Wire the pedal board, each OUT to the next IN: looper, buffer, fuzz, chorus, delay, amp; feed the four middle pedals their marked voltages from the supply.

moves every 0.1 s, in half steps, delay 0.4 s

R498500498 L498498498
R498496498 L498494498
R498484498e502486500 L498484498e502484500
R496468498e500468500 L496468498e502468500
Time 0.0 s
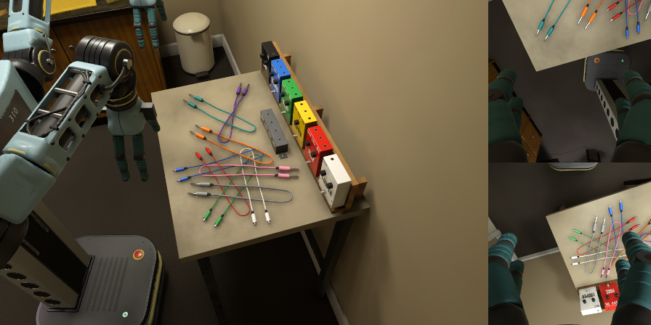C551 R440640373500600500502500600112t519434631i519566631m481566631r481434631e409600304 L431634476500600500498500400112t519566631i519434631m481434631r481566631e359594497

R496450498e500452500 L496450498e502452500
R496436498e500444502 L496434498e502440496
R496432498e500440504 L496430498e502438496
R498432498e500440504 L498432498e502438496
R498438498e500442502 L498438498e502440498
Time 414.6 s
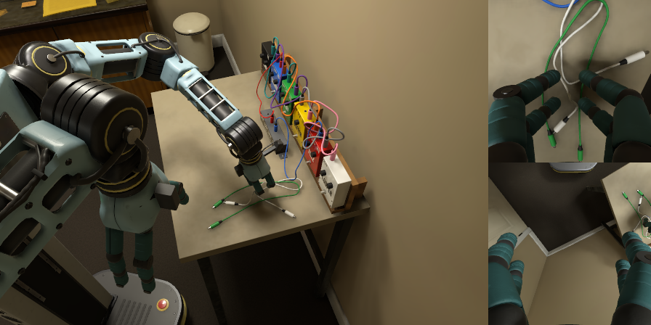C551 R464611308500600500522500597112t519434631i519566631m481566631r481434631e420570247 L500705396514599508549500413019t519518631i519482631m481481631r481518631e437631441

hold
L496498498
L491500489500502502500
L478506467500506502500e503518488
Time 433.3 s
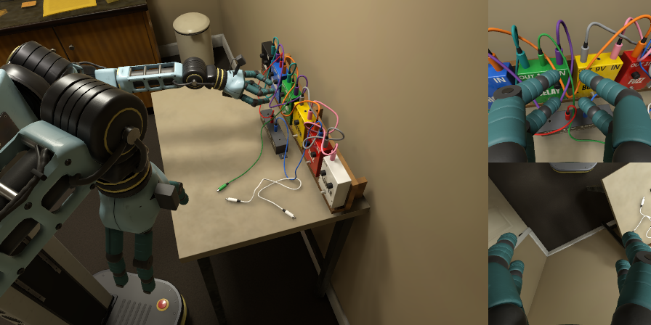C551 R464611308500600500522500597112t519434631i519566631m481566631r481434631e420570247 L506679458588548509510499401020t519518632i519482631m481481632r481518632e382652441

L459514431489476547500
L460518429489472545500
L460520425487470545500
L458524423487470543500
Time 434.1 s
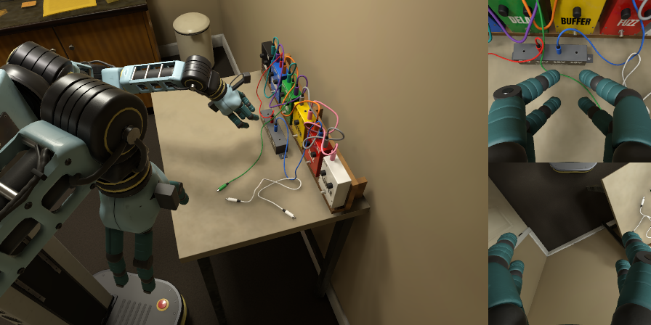C551 R464611308500600500522500597112t519434631i519566631m481566631r481434631e420570247 L493685436549586516532499405020t519518632i519482631m481481632r481518632e393652443

L454564404478466536500e554488504
L456574411478468534500
L466578428479472528500
L476572449481478522500
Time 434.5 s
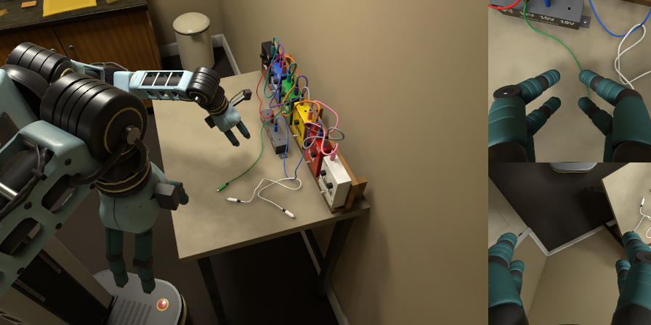C551 R464611308500600500522500597112t519434631i519566631m481566631r481434631e420570247 L485691423527595514548500412020t519518632i519482631m481481632r481518632e402652443

L487550470489486513500
hold
L497510494498496502500
hold
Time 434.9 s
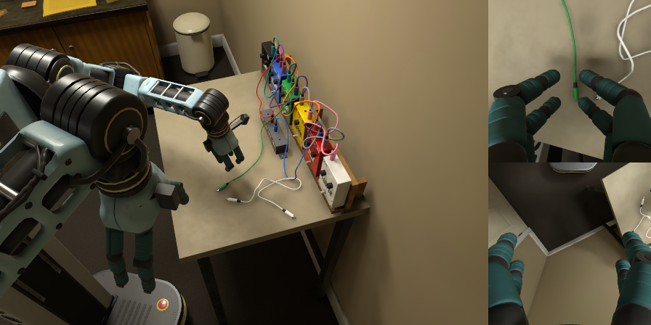C551 R464611308500600500522500597112t519434631i519566631m481566631r481434631e420570247 L479702410508599506562500422020t519518632i519482631m481481632r481518632e407654440

hold
hold
L498518500
L498538502500498500500
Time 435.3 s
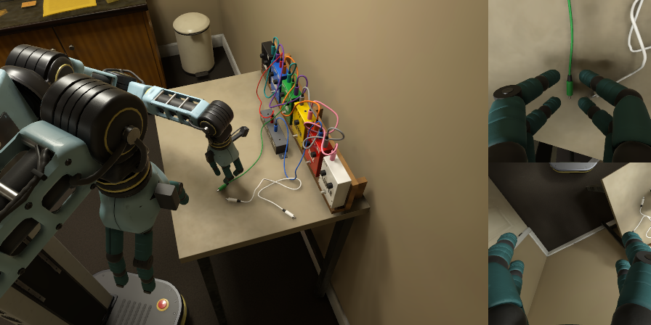C551 R464611308500600500522500597112t519434631i519566631m481566631r481434631e420570247 L478707407504600503566500425020t519518632i519482631m481481632r481518632e407655439

L498552502
L500552502500498500500
L498544500
L498532500
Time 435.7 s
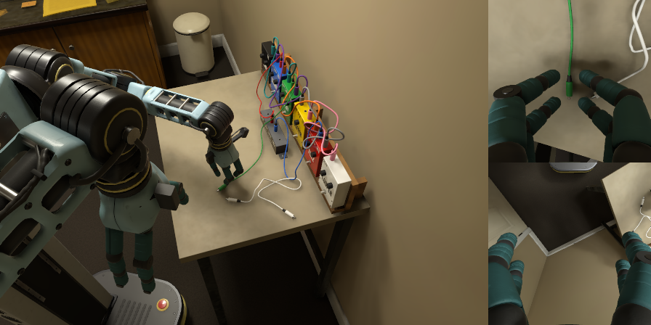C551 R464611308500600500522500597112t519434631i519566631m481566631r481434631e420570247 L478710407503600503566500425020t519518632i519482631m481481632r481518632e407655438

hold
L498508500
hold
Lt500494500i500506500m500506500r500494500
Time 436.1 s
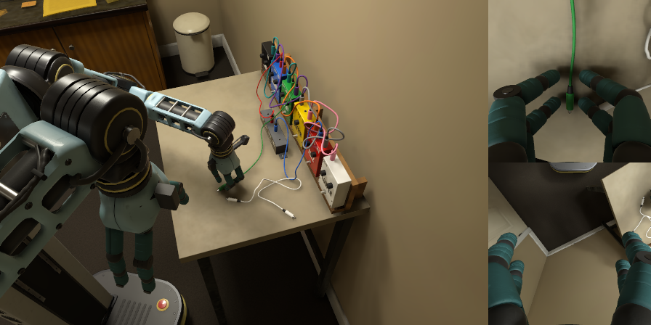C551 R464611308500600500522500597112t519434631i519566631m481566631r481434631e420570247 L478717407503600503567500426020t519518632i519482631m481481632r481518632e407657437

hold
Lt500494500r500494500
L498502498t500493500i500506500m500506500r500493500
Lt500494500i500506500m500506500r500494500
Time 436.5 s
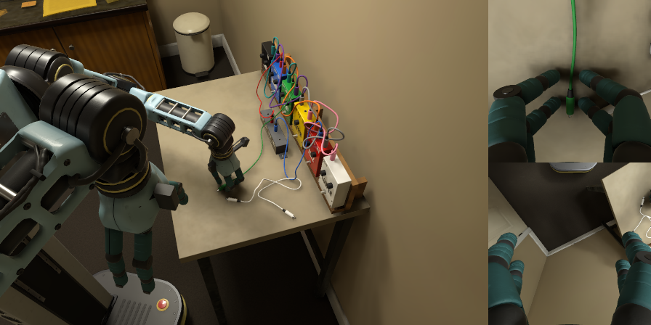C551 R464611308500600500522500597112t519434631i519566631m481566631r481434631e420570247 L478718407503600503567500426018t519517632i519483631m481482632r481518632e406657437

Lt500493499m500506499r500493499
Lt500493499i500506500m500502499r500498499
Lt500494500i500506500
Li500507499
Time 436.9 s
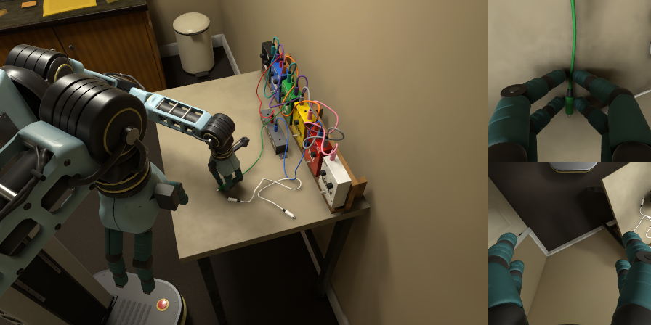C551 R464611308500600500522500597112t519434631i519566631m481566631r481434631e420570247 L478718407503600503567500426002t519508632i519490631m481488632r481512632e407657437

Lt500495499i500508499
Lt500494497i500509496m500507498r500493498
Lt500493496i500510495m500508497r500491497
L498502500i500510495
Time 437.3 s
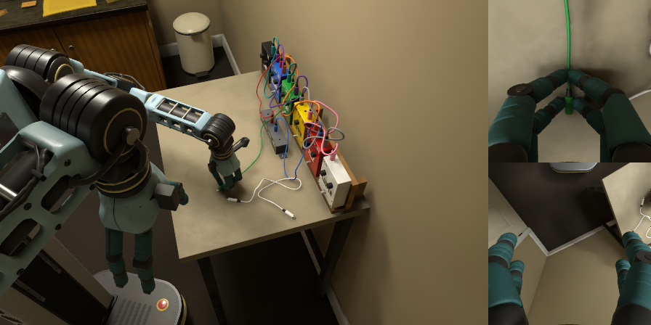C551 R464611308500600500522500597112t519434631i519566631m481566631r481434631e420570247 L478718407503600503567500426000t519505633i519492633m481488631r481511631e407657437

hold
L498500500500502500500t500493497
L500492496502514496500e500500500
L503482492505530492500
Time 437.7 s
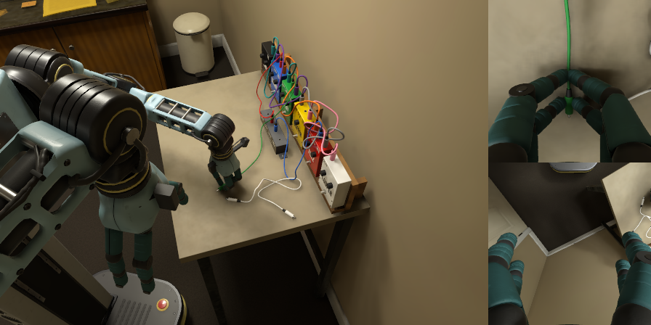C551 R464611308500600500522500597112t519434631i519566631m481566631r481434631e420570247 L478718407503600503567500426000t519504632i519492633m481489631r481510631e407657437

L505472491507542489500
L505468489507548489500
L507468491508550487500
L509472491508550487500
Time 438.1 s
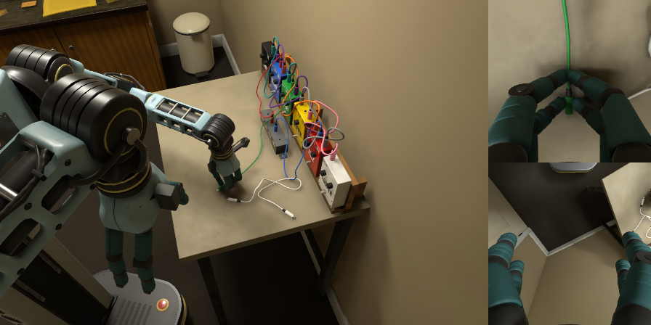C551 R464611308500600500522500597112t519434631i519566631m481566631r481434631e420570247 L478717407505600503562500422000t519504632i519492633m481489631r481510631e406657437

L511472495506550485500
L510474497506550485500e495474524
L512476499504550482500
L512478501502548482500
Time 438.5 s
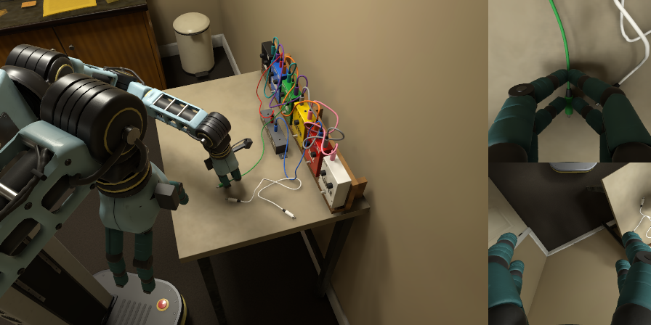C551 R464611308500600500522500597112t519434631i519566631m481566631r481434631e420570247 L480713405513599505539500408000t519504632i519492633m481489631r481510631e407653441

L514478504502548480500
L513480506500548480500
L515480508500548478500
L515482510498548478500
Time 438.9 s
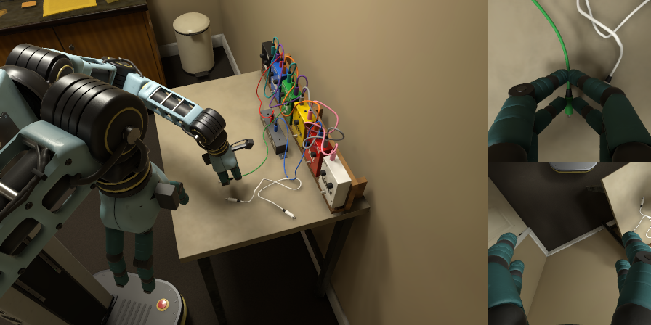C551 R464611308500600500522500597112t519434631i519566631m481566631r481434631e420570247 L482709405523597503513500401000t519504632i519492633m481489631r481510631e406648445

L515484512497546475500e477462528
L516486516493544473500
L518486518491542471500
L518488522490540467500
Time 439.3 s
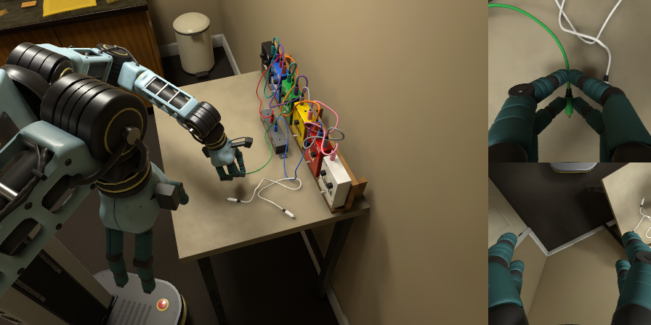C551 R464611308500600500522500597112t519434631i519566631m481566631r481434631e420570247 L485706407533594496487500401000t519504632i519492633m481489631r481510631e404641450

L519488524486536464500
L521490529482530462500
L523492531481522458500
L524494535479512455500
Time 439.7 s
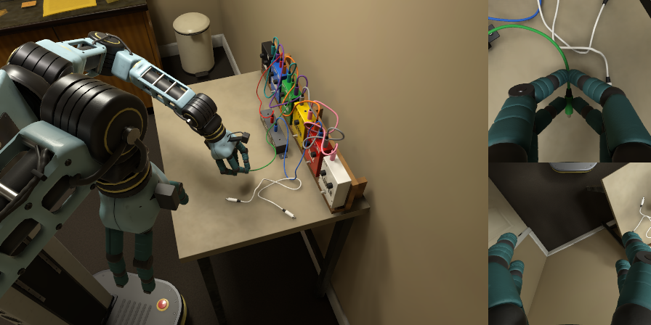C551 R464611308500600500522500597112t519434631i519566631m481566631r481434631e420570247 L489704409544588482464499407000t519504632i519492633m481489631r481510631e399636454

L524496537477498455500
L524498539479486455500e471518491
L522500539483476458500e455552471
L520502536484468460500e445576454
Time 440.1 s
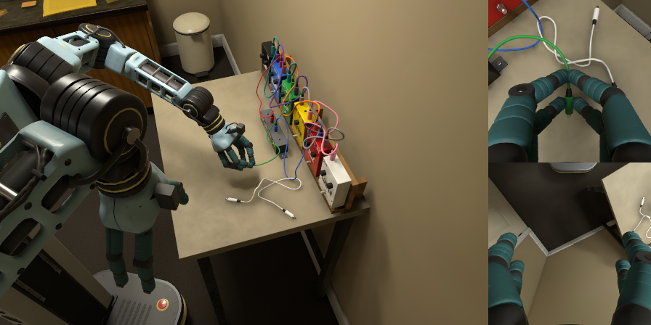C551 R464611308500600500522500597112t519434631i519566631m481566631r481434631e420570247 L492703413558574466450499413000t519504632i519492633m481489631r481510631e394632456

L517502530488464464500e441592435
L515504524490460467500
L516506520491458471500
L516506518493454473500
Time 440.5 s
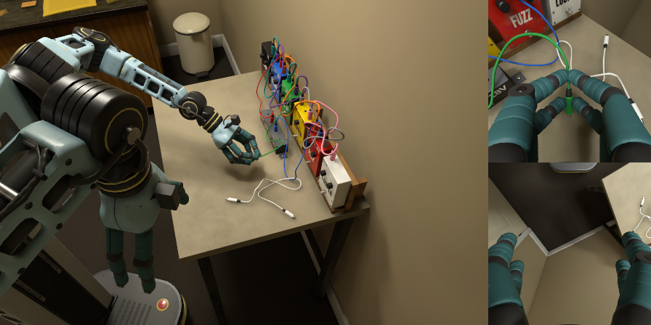C551 R464611308500600500522500597112t519434631i519566631m481566631r481434631e420570247 L497703419576554465459500409000t519504632i519492633m481489631r481510631e388637453

L514508518495454475500
L514508516496452477500
L514510516500452478500
L515510514500450480500
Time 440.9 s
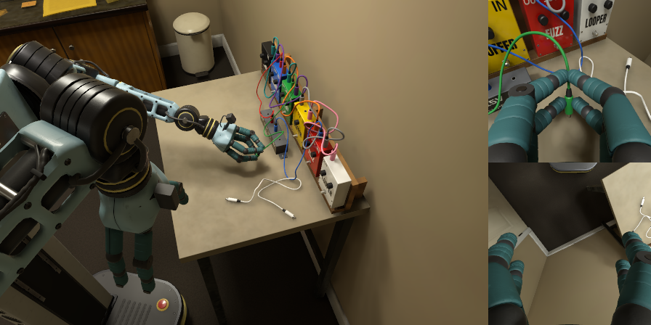C551 R464611308500600500522500597112t519434631i519566631m481566631r481434631e420570247 L500703423590539481480500402000t519504632i519492633m481489631r481510631e379654438

L515510512502450480500
L515510512502450482500
L515510510504450482500
L515510510506450485500
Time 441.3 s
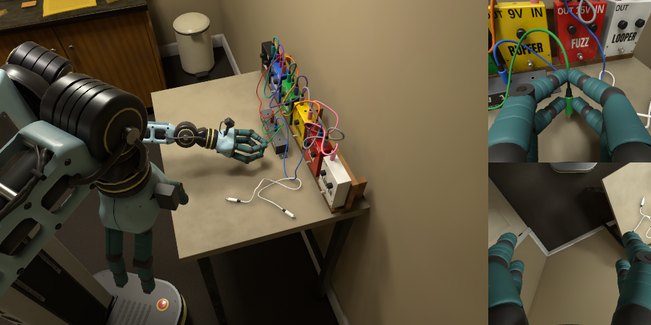C551 R464611308500600500522500597112t519434631i519566631m481566631r481434631e420570247 L503704427596527505506500400000t519504632i519492633m481489631r481510631e378668413

L517510510508448485500
L517510510508450487500e569502421
L511508507505464491500e552500451
Le531500475
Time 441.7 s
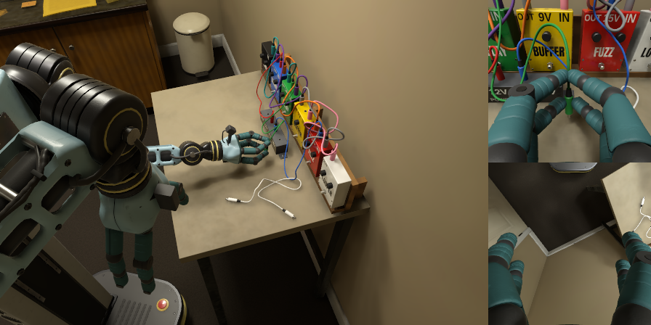C551 R464611308500600500522500597112t519434631i519566631m481566631r481434631e420570247 L506705429593517531532499405000t519504632i519492633m481489631r481510631e385673392

L500500504
hold
L498498500500498500500
hold
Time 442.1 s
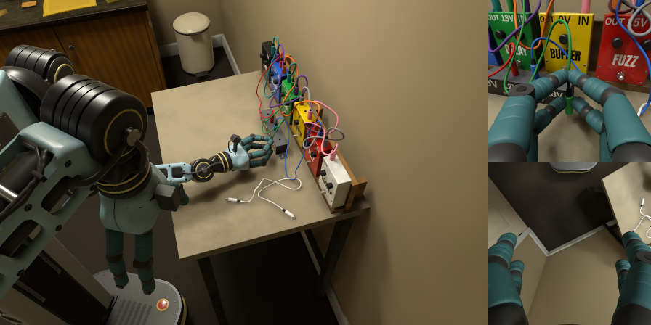C551 R464611308500600500522500597112t519434631i519566631m481566631r481434631e420570247 L508707431586510551551500414000t519504632i519492633m481489631r481510631e393674382

hold
hold
L509500507m500507498
L519502514t500494497i500508496m500506498r500494498
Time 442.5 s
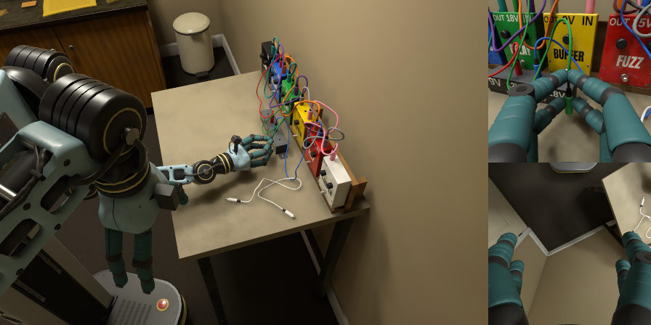C551 R464611308500600500522500597112t519434631i519566631m481566631r481434631e420570247 L508707431585510552552500415000t519504632i519492633m481489631r481510631e394673381

L522502517t500494498i500508497
L521502514t500495498i500507497m500505498r500495498
L517498512
L513498510m500504499r500496499
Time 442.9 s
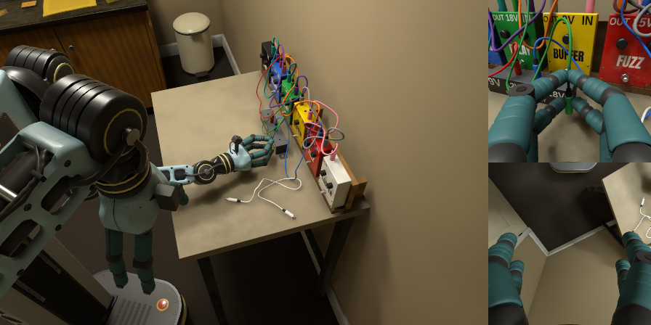C551 R464611308500600500522500597112t519434631i519566631m481566631r481434631e420570247 L509707432585510552553500415000t519504632i519492633m481488631r481510631e395674382

Li500507498
L509498505
hold
Lt500496498i500506497
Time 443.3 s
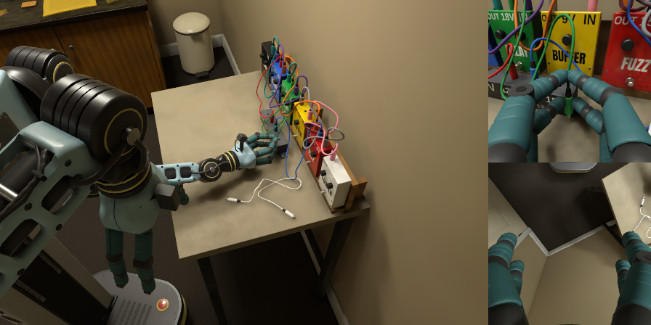C551 R464611308500600500522500597112t519434631i519566631m481566631r481434631e420570247 L512708434585510552553500415000t519504632i519492633m481488632r481510631e398674383

hold
hold
L494498495t500492496i500511495m500511496r500492496
L485496490500504498500t500488494i500519491m500518493r500484493
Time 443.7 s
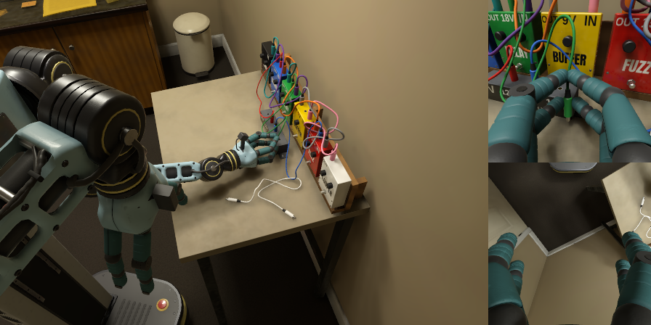C551 R464611308500600500522500597112t519434631i519566631m481566631r481434631e420570247 L513707434584510553553500415000t519504632i519492633m481487632r481510632e399674383

L481492492500516496500t500485492i500524487m500523489r500479489
L478486496503530494500t500484492i500525487m500524489r500478489
L480484500503542492500t500483491i500525486m500524488r500477488
L484482502503550492500i500526485m500525487r500476487
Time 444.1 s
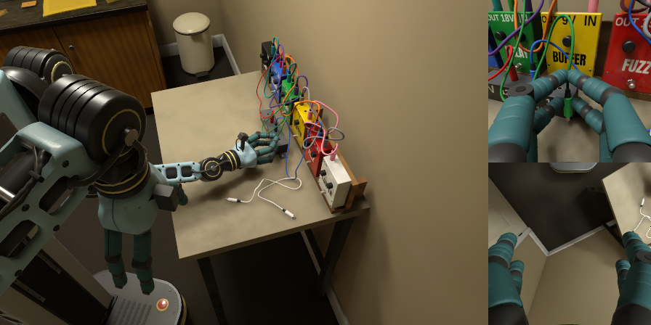C551 R464611308500600500522500597112t519434631i519566631m481566631r481434631e420570247 L512707434585510552552500415000t519503632i519492632m481487632r481510631e398674383

L485482504503552492500
L491478507503552490500
L506470521506542487500
L522464537506530481500
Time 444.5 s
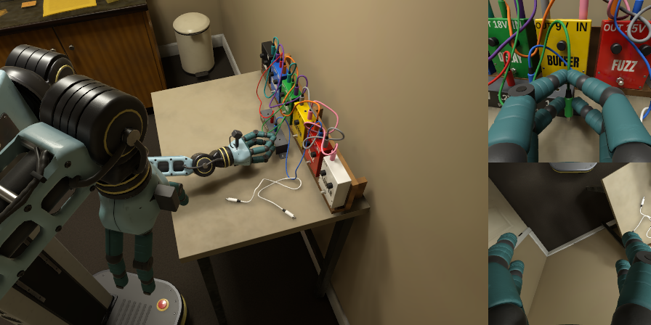C551 R464610308500600500522500597112t519434631i519566631m481566631r481434631e420570247 L510705433593506536536500407000t519503631i519493632m481488632r481509631e389674399

L539468543504520480500
L548478542504514484500
L537488528503508490500
L520492516
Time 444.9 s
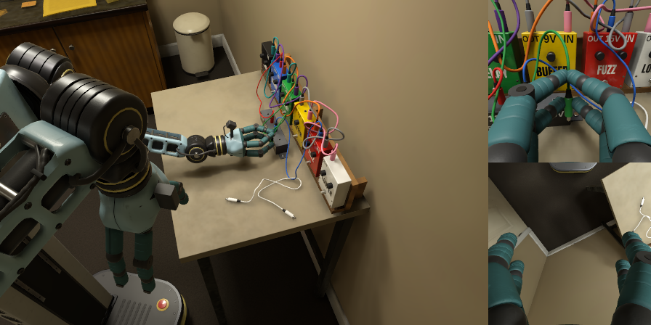C551 R464611308500600500522500597112t519434631i519566631m481566631r481434631e420570247 L511701436599499514514501401000t519503631i519493632m481488632r481509631e388666424

hold
hold
L498496500
hold
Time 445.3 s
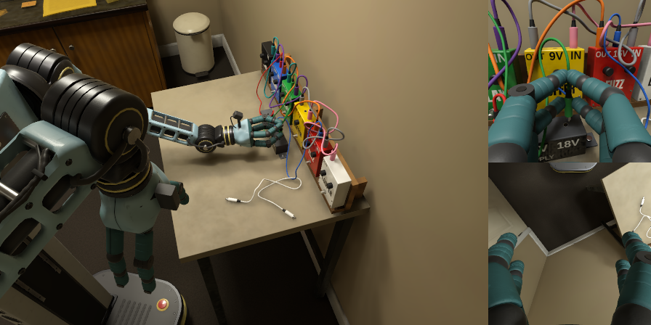C551 R465611308500600500522500597112t519434631i519566631m481566631r481434631e420570247 L517698441599492508508501400000t519503631i519493632m481488632r481509631e397662431

L498500500t500481489i500530482m500528484r500473484
L498506500t500475484i500537473m500536476r500465476
L496514500t500475483i500538472m500537475r500464475
L496518500
L496520500t500475483i500538471
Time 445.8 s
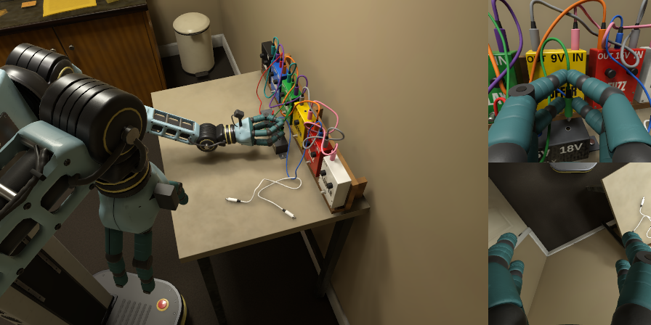C551 R464611308500600500522500597112t519434631i519566631m481566631r481434631e420570247 L517698441599492507508501400000t519503631i519493632m481488632r481509631e398662431

L494518499
L492512499
L492512499
L496514500r500464474
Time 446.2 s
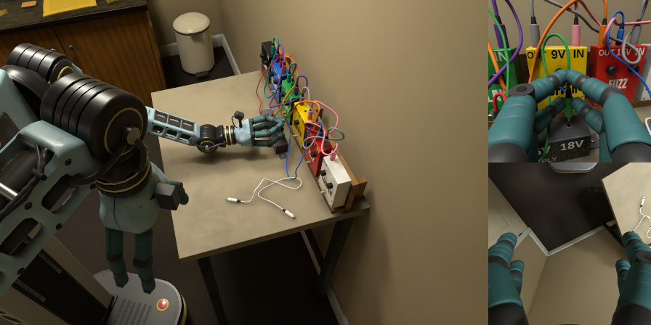C551 R464611308500600500522500597112t519434631i519566631m481566631r481434631e420570247 L517700441599492508508501400000t519502631i519493632m481489632r481509631e399662431

L498520500
L498524500
L498522500
Lm500537474
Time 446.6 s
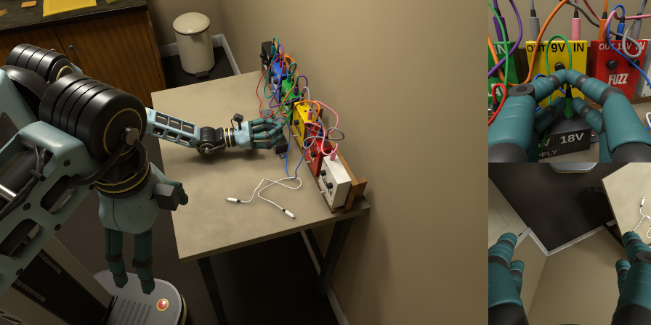C551 R464611308500600500522500597112t519434631i519566631m481566631r481434631e420570247 L516702441599491507508502400000t519502631i519493632m481489632r481509631e400663430

hold
hold
hold
L498508500
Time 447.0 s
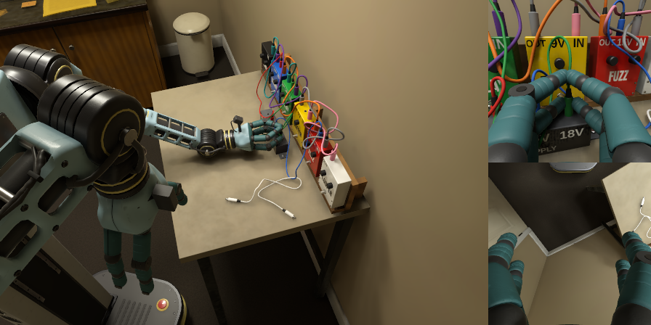C551 R464610308500600500522500597112t519434631i519566631m481566631r481434631e420570247 L516704441599490508508502400000t519502631i519493632m481489632r481509631e402663430

L498502500
L498498500
L498496500
hold
hold
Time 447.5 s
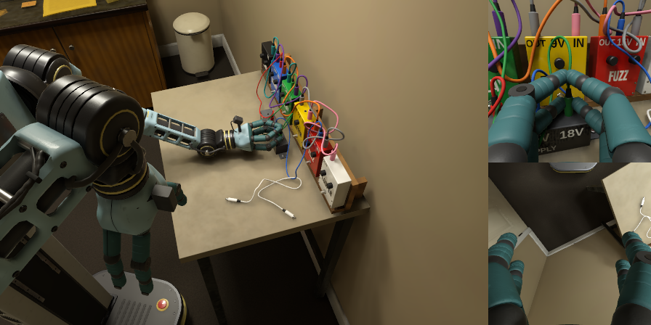C551 R464611308500600500522500597112t519434631i519566631m481566631r481434631e420570247 L516704441599491508508502400000t519502631i519493632m481489632r481509631e401663430

hold
hold
L500498500t500479486i500535475m500534478r500467478
L500498502t500492494i500519488m500520489r500482489
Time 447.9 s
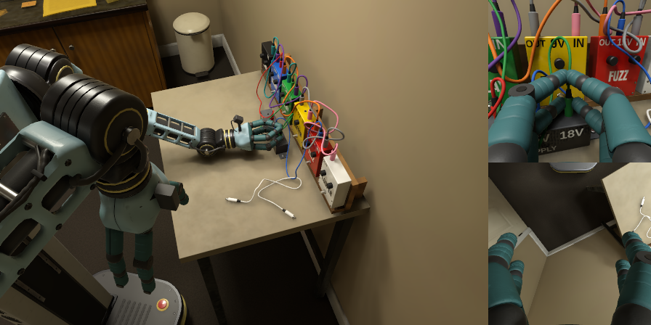C551 R464611308500600500522500597112t519434631i519566631m481566631r481434631e420570247 L516703441599492507508502400000t519502631i519493632m481489632r481509631e400663430

Lt500509499i500498497m500501498r500501498
Lt500514500i500490499m500494500r500508500
Lt500513501m500493500r500507500
Lt500508501m500493500r500507500
Lm500497500r500503500
Lr500501500
Lr500499500
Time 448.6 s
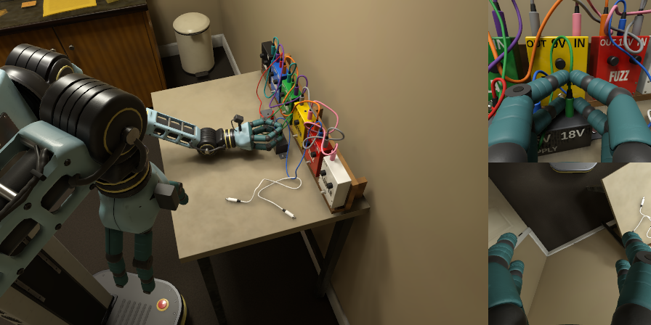C551 R464611308500600500522500597112t519434631i519566631m481566631r481434631e420570247 L517703442599492507508501400007t519512630i519489630m481486631r481514631e400663431

L494496499
L476486495500502502500
L458476493499504508500
L449468488500506520500
L451466486498510532500t500501500i500499500r500501500
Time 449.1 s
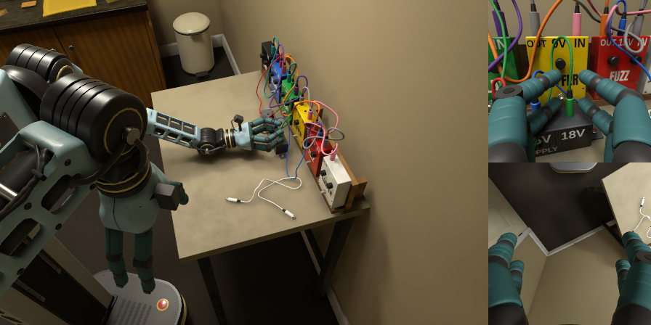C551 R464611308500600500522500597112t519434631i519566631m481566631r481434631e420570247 L517703442599492508508501400018t519517631i519483631m481483631r481518631e400663431

L458466483499514542500
L462468480499516546500
L464470476501518548500
L467472472503518549500
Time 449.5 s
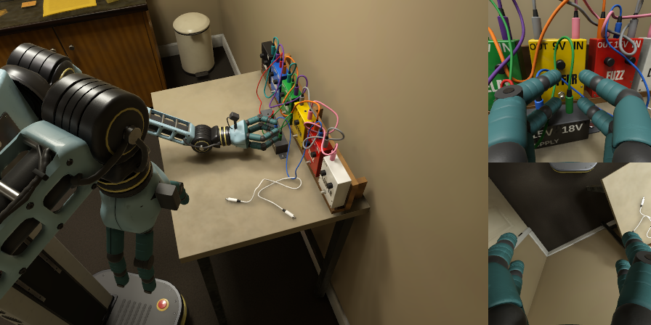C551 R464611308500600500522500597112t519434631i519566631m481566631r481434631e420570247 L511700441600498506506501400018t519517631i519483631m481483631r481517631e390660434

L467474470503516549500e464492496
L467476468505516549500e478494498
L466478464505514549500e491492505
L468480462507514549500e505488513
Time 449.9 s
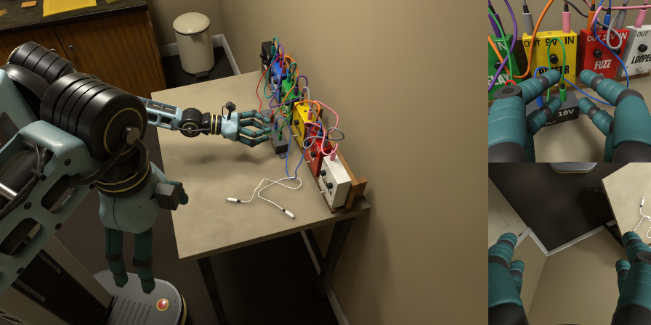C551 R464611308500600500522500597112t519434631i519566631m481566631r481434631e420570247 L505696438597524498498501400020t519518631i519482631m481483631r481518631e380655437

L470482458507512549500e518486522
L471484454507512549500e531482530
L472486447508512551500e542480535
L472490441508512551500
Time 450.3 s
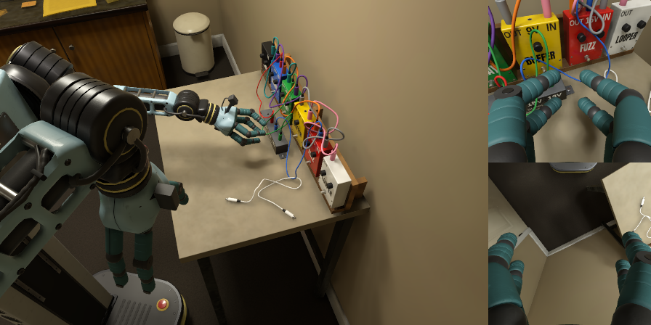C551 R464611308500600500522500597112t519434631i519566631m481566631r481434631e420570247 L500693433587548490489501401020t519518631i519482631m481483631r481518631e377654437

L475492435510510551500
L476496431510510551500
L476502425510508551500
L477506419511506549500
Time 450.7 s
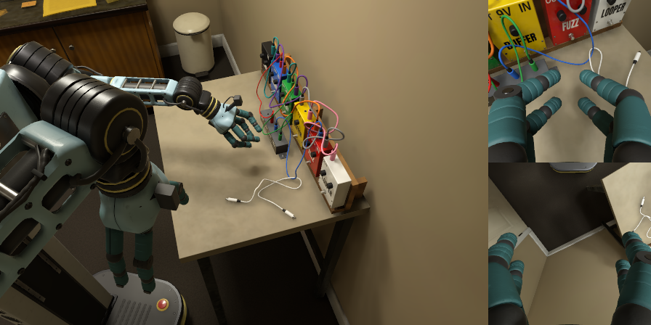C551 R464611308500600500522500597112t519434631i519566631m481566631r481434631e420570247 L496692425570570487482501402020t519518631i519482631m481483631r481518631e382651442

L476516411513504550500e613496497
L478524405512500552500e616512475
L483540403513498550500e614530448
L486554406511496547500
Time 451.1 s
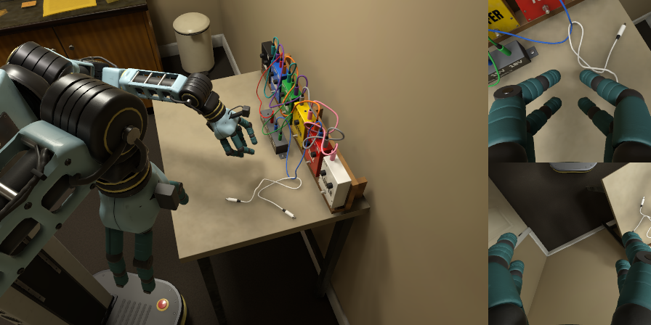C551 R464611308500600500522500597112t519434631i519566631m481566631r481434631e420570247 L492692414548587489477500403020t519518631i519482631m481483631r481518631e396648446

L490564424509494541500
L496562447508496533500
L497544470
L498524484503498510500
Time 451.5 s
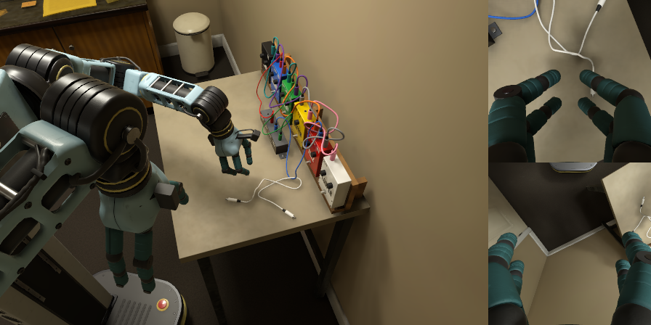C551 R464611308500600500522500597112t519434631i519566631m481566631r481434631e420570247 L488697399522597495477500403020t519518631i519482631m481483631r481518631e413652440

L497508494
hold
hold
hold
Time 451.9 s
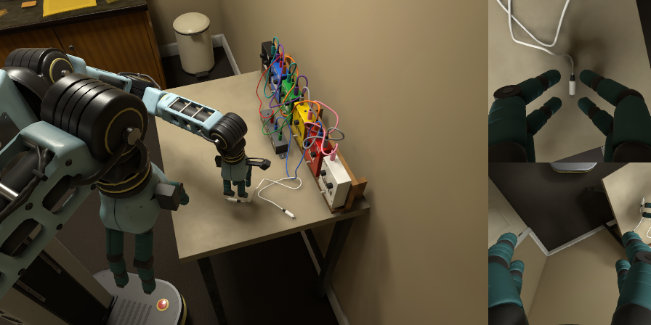C551 R464611308500600500522500597112t519434631i519566631m481566631r481434631e420570247 L488706391505600499479500402020t519518631i519482631m481483631r481518631e421655433

L498520500
L498538500
L496552502498498500500
L496554502
L496546500e491514487
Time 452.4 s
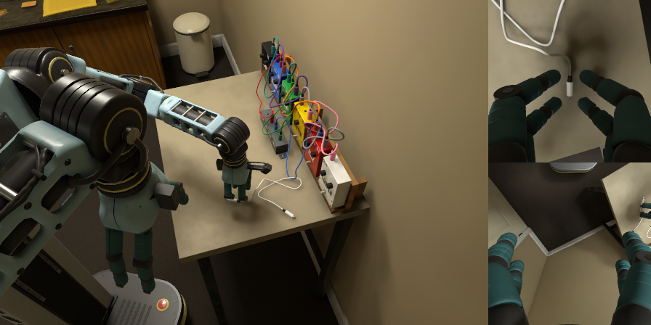C551 R464611308500600500522500597112t519434631i519566631m481566631r481434631e420570247 L488707391504600499480500402020t519518631i519482631m481483631r481518631e421656432

L498534498500500498500
hold
L498508500
hold
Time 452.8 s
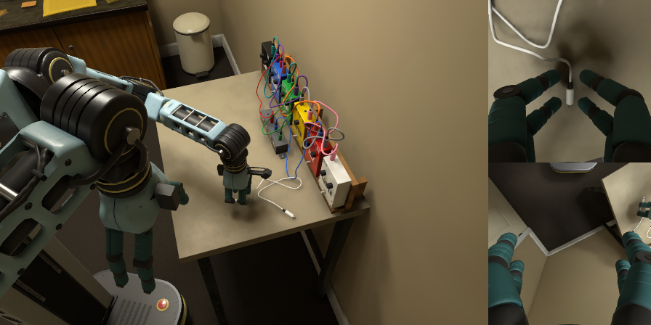C551 R464611308500600500522500597112t519434631i519566631m481566631r481434631e420570247 L487715391504600499481499402020t519518631i519482631m481483631r481518631e420657431

Lt500495500i500505500m500504500r500495500
hold
Lt500495500i500505500m500504500
Lt500495500i500505500m500505500r500495500
